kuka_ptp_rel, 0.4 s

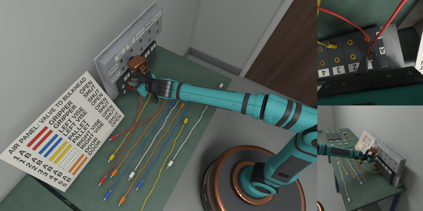R joints -11 6 105 -38 8 40, 879 140 110, 88 8 -46, -9 100 0, 14. Camera 429 518 897, 29 -39 -87, -78 -62 2

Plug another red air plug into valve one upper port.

PTP_REL {A1 -0.05, A2 -0.98, A3 1.22, A4 1.24, A5 0.28, A6 -1.19}
GRIP(0.4)
